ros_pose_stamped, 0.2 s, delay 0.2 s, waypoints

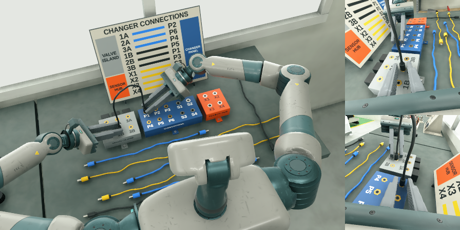R 608 15 61, -14 87 -47, 99 16 -1, 24. L 553 148 61, 29 -84 -47, -95 -32 0, 24. Base. Camera -184 139 1053, 58 -16 -80, -32 -95 -4
right_pose: {position: {x: 0.6079, y: 0.0147, z: 0.0608}, orientation: {x: -0.558, y: -0.653, z: -0.330, w: 0.392}}
right_gripper: {position: 0.0243}
left_pose: {position: {x: 0.5529, y: 0.1475, z: 0.0606}, orientation: {x: 0.698, y: -0.498, z: 0.418, w: 0.300}}
left_gripper: {position: 0.0243}
base: {forward: 0.0000, left: 0.0000, turn_left: 0.000}

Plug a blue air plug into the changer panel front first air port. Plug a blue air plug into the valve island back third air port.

right_pose: {position: {x: 0.6094, y: 0.0051, z: 0.0658}, orientation: {x: -0.560, y: -0.652, z: -0.328, w: 0.393}}
left_pose: {position: {x: 0.5494, y: 0.1572, z: 0.0665}, orientation: {x: 0.702, y: -0.500, z: 0.412, w: 0.296}}
